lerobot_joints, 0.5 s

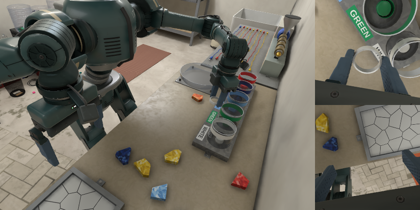R joints 108 88 -84 125 -75 110 -141, 305 -373 256, 0 0 -100, 1 -100 0, 110. L joints 85 29 -81 92 86 -97 107, 485 110 147, -1 1 -100, 71 -70 -1, 44. Torso joints 392. Base. Camera 571 -520 585, -37 68 -64, 85 53 7
{"right_j1.pos": 108.4, "right_j2.pos": 88.2, "right_j3.pos": -83.5, "right_j4.pos": 125.4, "right_j5.pos": -74.5, "right_j6.pos": 109.8, "right_j7.pos": -140.6, "right_grip.pos": 100, "left_j1.pos": 84.6, "left_j2.pos": 29.1, "left_j3.pos": -81.0, "left_j4.pos": 91.7, "left_j5.pos": 85.9, "left_j6.pos": -97.0, "left_j7.pos": 107.4, "left_grip.pos": 40, "t1.pos": 391.6, "forward.pos": 0.0, "left.pos": 0.0, "turn_left.pos": 0.0}

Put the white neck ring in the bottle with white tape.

{"right_j1.pos": 108.4, "right_j2.pos": 88.1, "right_j3.pos": -83.5, "right_j4.pos": 125.4, "right_j5.pos": -74.5, "right_j6.pos": 109.8, "right_j7.pos": -140.6, "right_grip.pos": 100, "left_j1.pos": 82.8, "left_j2.pos": 11.1, "left_j3.pos": -82.6, "left_j4.pos": 64.4, "left_j5.pos": 81.2, "left_j6.pos": -92.5, "left_j7.pos": 97.9, "left_grip.pos": 38, "t1.pos": 391.8, "forward.pos": 0.1, "left.pos": -0.2, "turn_left.pos": 0.0}
